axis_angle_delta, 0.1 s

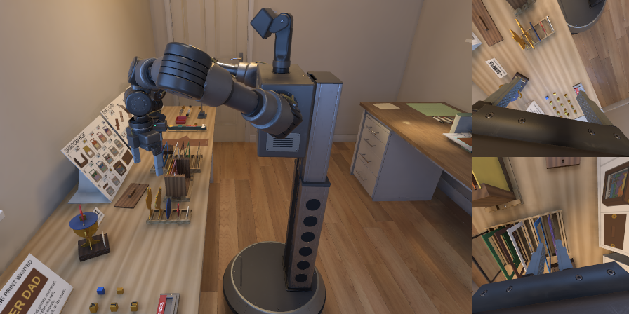R 624 -235 151, -1 1 -100, 100 6 0, 22. L 485 321 339, 0 0 -100, -77 63 0, 110. Base. Camera 187 1109 793, 2 -88 -47, -100 -3 1

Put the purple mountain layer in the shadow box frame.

right position: 0.5 -1.0 -0.7; rotation: -0.80 -0.59 -0.15 0.2
left position: 0.0 0.0 0.0
base: 0.0 0.0 0.0
